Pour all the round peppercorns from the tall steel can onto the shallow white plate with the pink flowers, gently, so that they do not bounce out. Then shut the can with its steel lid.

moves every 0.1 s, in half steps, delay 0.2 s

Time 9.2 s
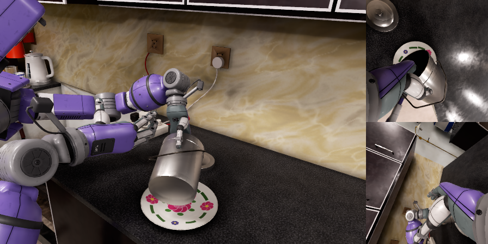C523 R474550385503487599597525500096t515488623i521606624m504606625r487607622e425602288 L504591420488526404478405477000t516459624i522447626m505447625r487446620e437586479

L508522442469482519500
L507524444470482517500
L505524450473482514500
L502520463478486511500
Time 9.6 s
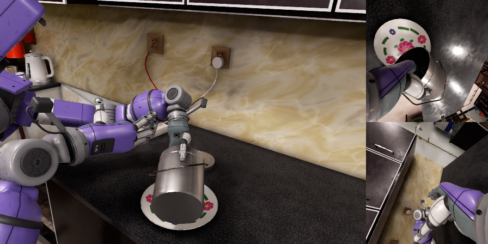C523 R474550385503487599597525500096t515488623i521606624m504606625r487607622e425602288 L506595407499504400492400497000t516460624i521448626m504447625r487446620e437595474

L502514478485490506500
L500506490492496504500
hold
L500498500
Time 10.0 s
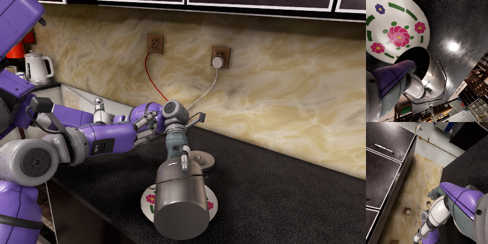C523 R474550385503487599597525500096t515488623i521606624m504606625r487607622e425602288 L508599400508490401499400510000t516460624i521448625m504447625r487446620e435603471

hold
hold
hold
hold
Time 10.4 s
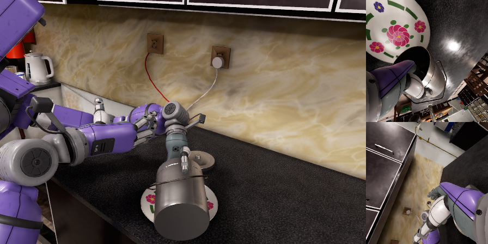C523 R474550385503487599597525500096t515488623i521606624m504606625r487607622e425602288 L508599400508490401499401510000t516460624i521448625m504447625r487446620e435603471

Lt504470485m500506498
hold
hold
hold
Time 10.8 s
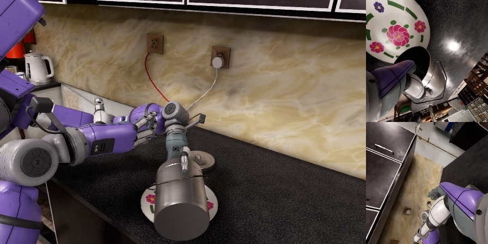C523 R474550385503487599597525500096t515488623i521606624m504606625r487607622e425602288 L508599400508490401499401510000t516460624i521448625m504447625r487446620e435603471

hold
hold
hold
hold
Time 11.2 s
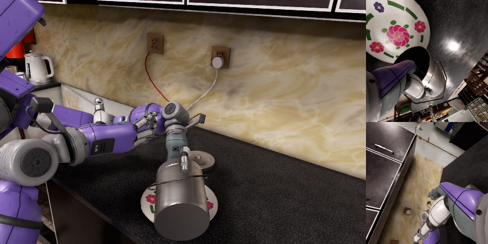C523 R474550385503487599597525500096t515488623i521606624m504606625r487607622e425602288 L508599400508490401499401510000t516460624i521448625m504447625r487446620e435603471

hold
hold
hold
hold
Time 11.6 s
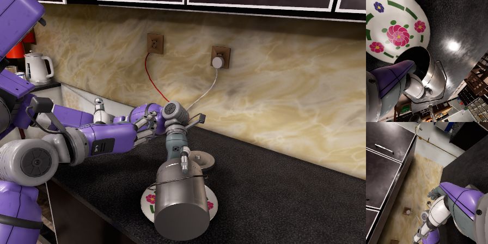C523 R474550385503487599597525500096t515488623i521606624m504606625r487607622e425602288 L508599400508490401499401510000t516460624i521448625m504447625r487446620e435603471

hold
Lm500506497r501503499
hold
hold
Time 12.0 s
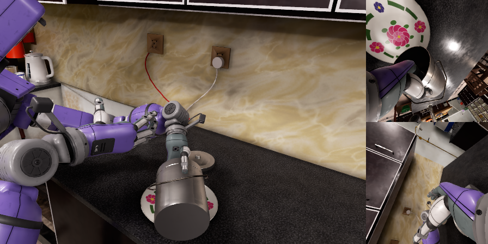C523 R474550385503487599597525500096t515488623i521606624m504606625r487607622e425602288 L508599400508490401499401510000t516460624i521448625m504447625r487446620e435603471

L503502503493500499500
L506506505487500500500
L508510509482500500500
L507510514480500499500
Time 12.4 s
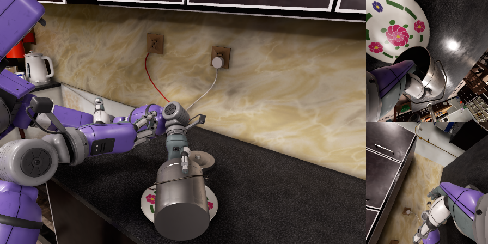C523 R474550384503487599597525500096t515488623i521606624m504606625r487607622e425602288 L508599400508487401499401513000t516460624i521448625m504447625r488447620e435604471

L505510519477500499500
L501510521477500499500
L499508520480500499500
L499506517483498499500
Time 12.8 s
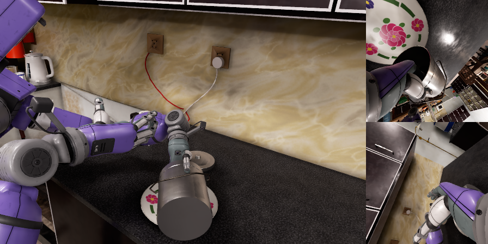C523 R474550385503487599597525500096t515488623i521606624m504606625r487607622e425602288 L509601404507473404498404527000t516460624i521448625m504447625r488447620e433608470

L499506514486500499500
L499506514487500500500
L498504512487500500500
L498506512487500500500
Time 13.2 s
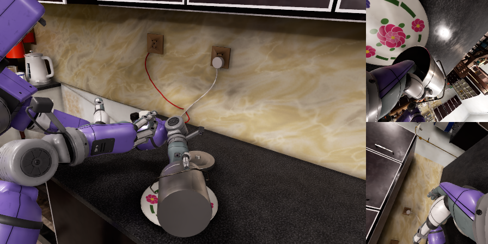C523 R474550385503487599597525500096t515488623i521606624m504606625r487607622e425602288 L509602408507463408497407537000t516460624i521448625m504447625r488447620e431612470

L498504512487500500500
L498502512487500500500
L500500510490500500500
L500496510490500500500
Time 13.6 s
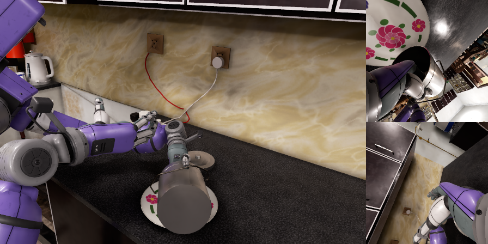C523 R474550385503487599597525500096t515488623i521606624m504606625r487607622e425602288 L509603410507455411497411545000t516460624i521448625m504447625r488447620e430614469

L498496512487500500500
L500496513487500500500
L500496513488500498500
L498494512488500498500
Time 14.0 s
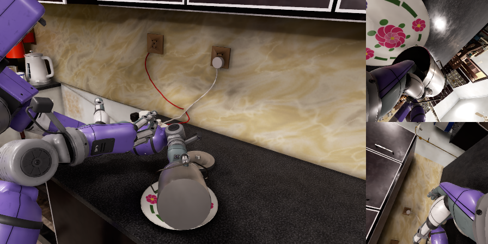C523 R474550385503487599597525500096t515488623i521606624m504606625r487607622e425602288 L509603413507448415497415552000t516460624i521448625m504447625r488447620e429615469

L498494512487500500500
L500494510489500501500
L500494510489500501500
L500492510487500500500
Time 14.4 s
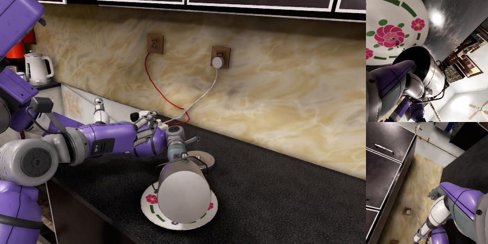C523 R474550385503487599597525500096t515488623i521606624m504606625r487607622e425602288 L508601416507442419496419558000t516460624i521448625m504447625r488447620e428616468

L500492513487500500500
L500492513488500498500
L500494513487500500500
L499492514486500499500
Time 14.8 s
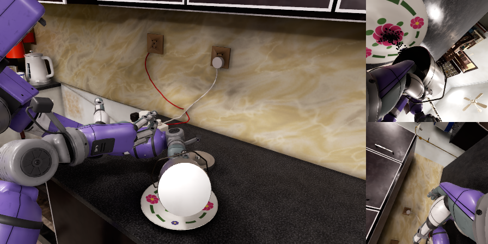C523 R474550385503487599597525500096t515488623i521606624m504606625r487607622e425602288 L508600419507436424496423564000t516460624i521448625m504447625r488447620e428617468

L497494516483500499500
L499496517483500499500
L499498517482500500500
L499500517482500500500
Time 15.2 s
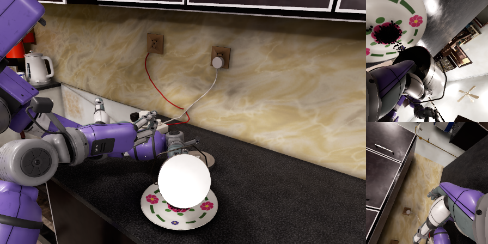C523 R474550385503487599597525500096t515488623i521606624m504606625r487607622e425602288 L508599422506428431496430572000t516460624i521448625m504447625r488447620e428617467

L499502514483500499500
L500500510488500498500m501505498
L501500506493500499500
hold
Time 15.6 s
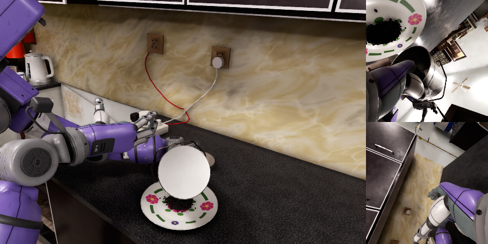C523 R474550385503487599597525500096t515488623i521606624m504606625r487607622e425602288 L508599426506421439495439579000t516460624i521448625m504447625r488447620e428618465

hold
L498498499
hold
hold
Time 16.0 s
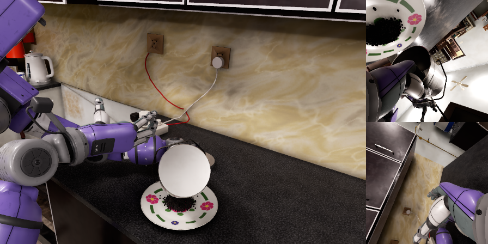C523 R474550385503487599597525500096t515488623i521606624m504606625r487607622e425602288 L508599426506420440495440580000t516460624i521448625m504447625r488447620e429618464

hold
hold
hold
L500500500
